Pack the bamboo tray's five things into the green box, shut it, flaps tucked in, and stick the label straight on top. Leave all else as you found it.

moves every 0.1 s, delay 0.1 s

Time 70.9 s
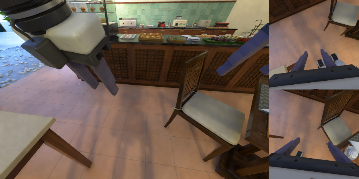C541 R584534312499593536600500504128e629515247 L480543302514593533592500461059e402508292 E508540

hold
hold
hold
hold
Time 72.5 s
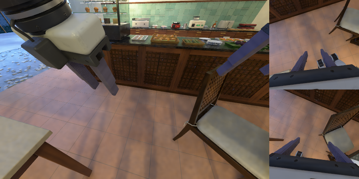C541 R584534312499593536600500504128e629515243 L480542302514593533592500461059e403508291 E508540

B554501531
B557502532
B559502534
L499500500 B562502536
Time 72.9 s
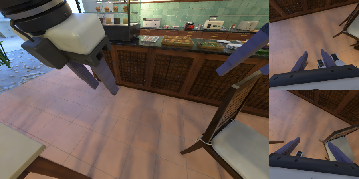C541 R583534312499593536600500504128e629515242 L480542302514593533592500461059e403508290 E508540

B565502538
B567503539
B569503540
B571503540
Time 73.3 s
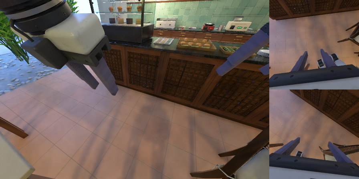C541 R583534312499593536600500504128e629515241 L480542302514593533592500461059e403508290 E508540

B572502541
B573502542
B573503543
B574503543
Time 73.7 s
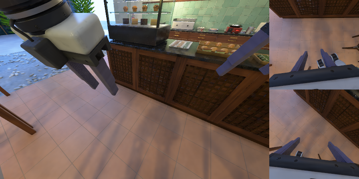C541 R583534312499593536600500504128e629515241 L480542302514593533592500461059e403508290 E508540

B574503543
B574503543
B574503543
B573503542
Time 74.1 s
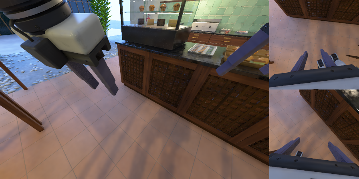C541 R583534312499593536600500504128e629515241 L480542302514593533592500461059e403508290 E508540

B572503541
B571503541
B569502540
B567502539
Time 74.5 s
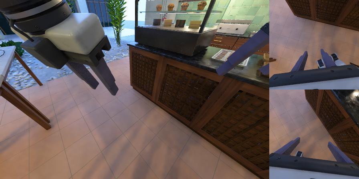C541 R583534312499593536600500504128e629515241 L480542302514593533592500461059e403508290 E508540

B565502537
B562502536
B560502535
B557502533
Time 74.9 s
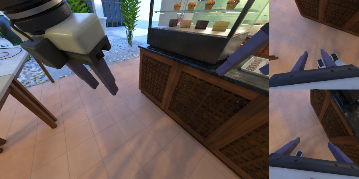C541 R583534312499593536600500504128e629515242 L480543302514593533592500461059e403508290 E508540

B554502531
B550501529
B547501527
B543501525
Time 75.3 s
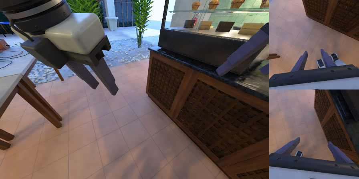C541 R583534312499593536600500504128e629515243 L480543302514593533592500461059e403508291 E508540

B539501523
B535500520
B531500517
R501500499 L501500500 B526500515
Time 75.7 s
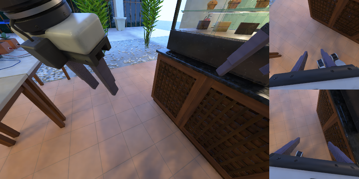C541 R583534312499593536600500504128e629515244 L480543302514593533592500461059e403508291 E508540

B522501513
B517501510
R500500500 B513500507
B508500505
